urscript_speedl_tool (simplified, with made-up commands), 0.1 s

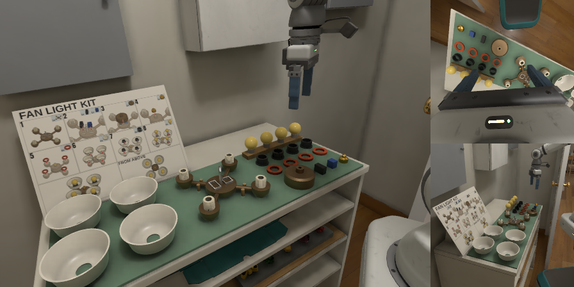R 196 170 589, 0 100 0, -52 0 -86, 110. Base. Camera 429, -3 43 90, 100 7 0

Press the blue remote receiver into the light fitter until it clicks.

speedl(in_tool([0.059, -0.078, 0.101, 0.00, 0.00, -0.61]), a=5)
rq_move(93)
set_base([-0.007, 0.000, 0.00])
